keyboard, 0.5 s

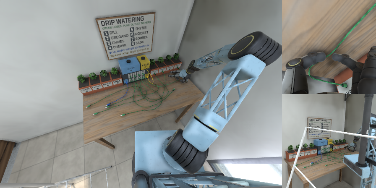R 445 790 784, -15 94 29, -86 -27 43, 17, tips 0 -21 158, 30 124 158, 0 19 160, -30 125 156. Base. Head -2 54. Camera 1605, 0 81 59, 100 0 0

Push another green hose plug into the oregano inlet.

> a23 r39 s36 k1 e3 l2 x1 ring 0 0 1
